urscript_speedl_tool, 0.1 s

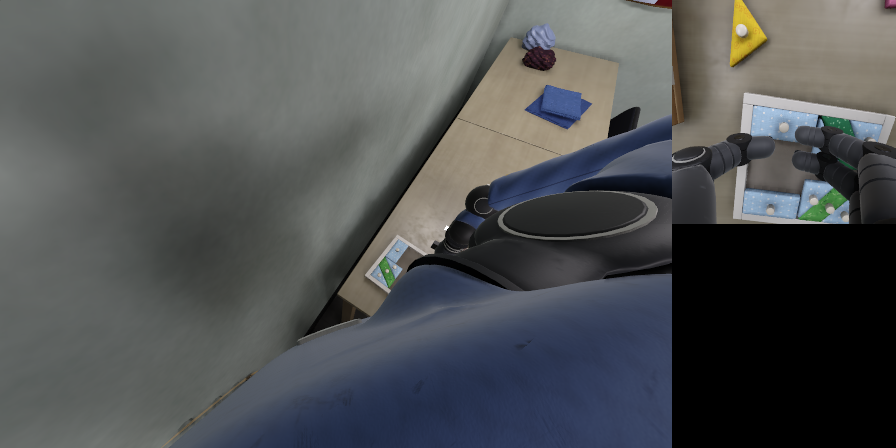R 355 866 348, 0 100 -1, -56 -1 -83, 19, tips 0 -21 158, 15 21 160, -15 20 160. Base. Head -30 58. Camera 929, 0 85 53, 100 0 0

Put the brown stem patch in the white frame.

speedl(in_tool([0.004, 0.006, -0.008, 0.00, 0.00, 0.00]), a=5)
rq_move(222)
set_thumb([0.000, 0.000, 0.000])
set_index([0.000, 0.000, 0.000])
set_middle([0.000, 0.000, 0.000])
set_base([-0.010, -0.008, -0.24])
set_head([0.00, 0.00])
